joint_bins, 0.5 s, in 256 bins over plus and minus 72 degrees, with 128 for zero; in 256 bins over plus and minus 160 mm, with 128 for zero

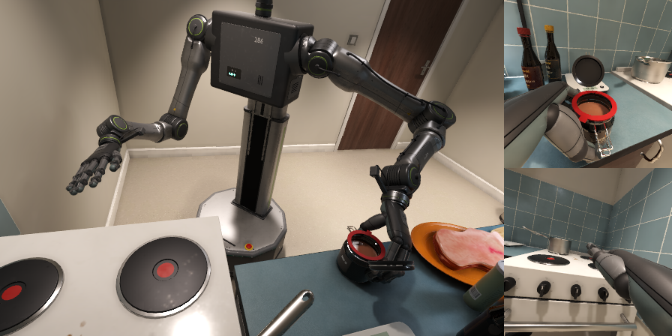R joints 24 2 93 52 -54 -19, 721 -40 921, 27 64 -72, 76 31 57, 34, tips 66 123 88, 31 168 119, 5 183 121, -21 169 121, -47 144 104. L joints -19 73 109 30 -27 94, 538 612 933, 51 -40 -76, -73 -67 -14, 81, tips 17 -8 148, 25 -108 149, 5 -106 149, -15 -103 145, -32 -100 131. Torso joints 753. Camera 1036 529 1431, -74 -36 -56, -51 85 12

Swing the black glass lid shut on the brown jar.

138 123 116 131 122 105 76 128 128 128 128 128 128 128 128 128 128 128 128 128 128 128 144 119 115 193 124 47 148 128 128 128 128 128 128 128 128 128 128 128 128 128 128 128 128
